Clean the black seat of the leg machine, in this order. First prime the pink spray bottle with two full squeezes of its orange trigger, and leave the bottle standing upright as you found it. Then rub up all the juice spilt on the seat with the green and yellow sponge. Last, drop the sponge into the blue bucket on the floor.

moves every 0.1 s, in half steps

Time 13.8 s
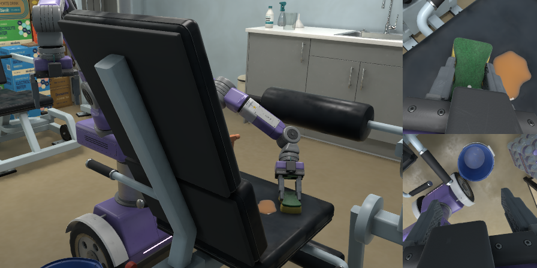C520 R400584522500600500410500457094e384520595 L576672549494568427400500508045e518597619

L501522490500500500500
hold
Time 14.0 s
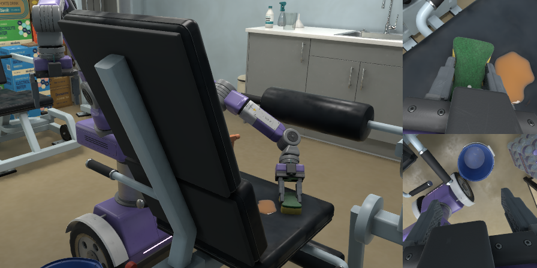C520 R400584522501600500410500457094e384520595 L576673548494568427400500508046e519600620

L499510497
hold
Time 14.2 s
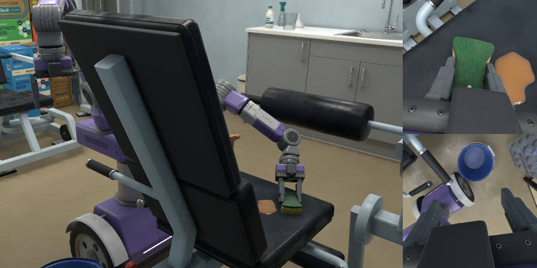C520 R400584522500600500410500457094e384520595 L576674548494568427400500508046e519600620

hold
L475508500500508500500
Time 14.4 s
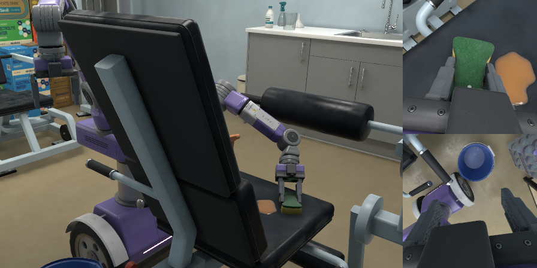C520 R400584522500600500410500457094e384520595 L576674548494568427400500508046e519600620

L449508501500516500500
L435506498502520501500
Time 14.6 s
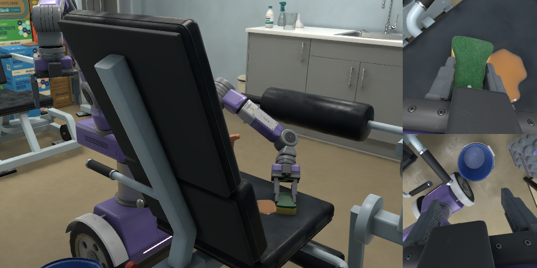C520 R400584522500600500410500457094e384520595 L570674548490568427401501515046e517598618

L435506500502522501500
L436508503502522501500
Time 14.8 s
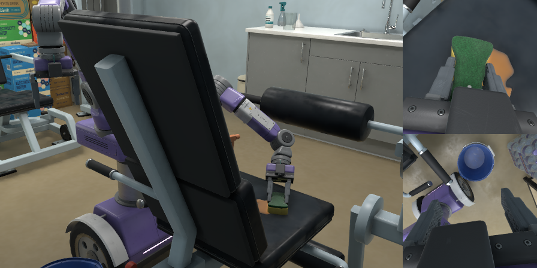C520 R400584522500600500410500457094e384520595 L564674548484568428403501522046e515595616

L436508503501520503500e473488481
L434506502501520503500e469492478
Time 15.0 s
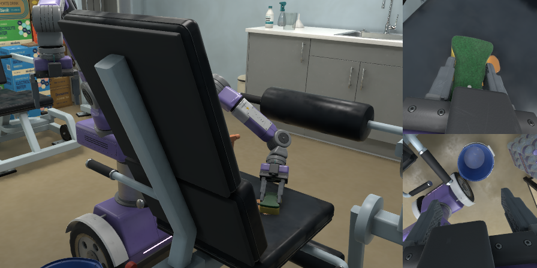C520 R400584522500600500410500457094e384520595 L558674548479568429404501529046e512594614

L434506502502522501500e473490481
L434506502502522501500
